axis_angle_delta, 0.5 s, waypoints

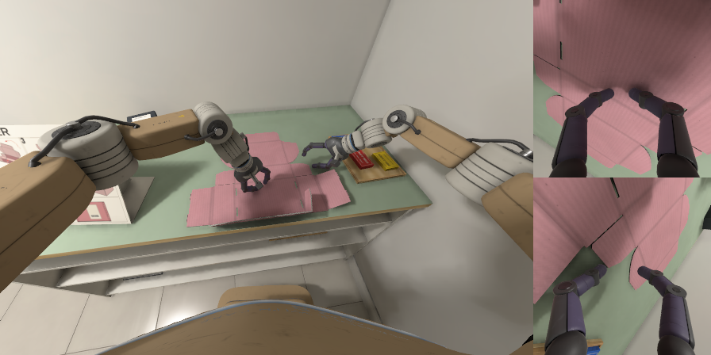R 577 -186 41, 32 59 -74, 35 66 67, 46, tips 0 -31 147, 0 31 147. L 477 8 22, 18 -29 -94, -49 80 -34, 21, tips 0 18 144, 0 -20 146. Base. Head -2 51. Camera 99 -3 528, 63 -2 -78, -3 -100 0

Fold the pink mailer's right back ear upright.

right position: -0.2 0.9 -1.0; rotation: 0.17 -0.35 -0.92 0.2; gripper: 4.7; thumb: 0.0 -0.1 -0.1; index: 0.0 0.1 0.0
left position: -0.3 0.1 -1.5; rotation: -0.72 0.65 -0.22 0.3; gripper: 4.9; thumb: 0.0 2.8 0.6; index: 0.0 0.0 0.0
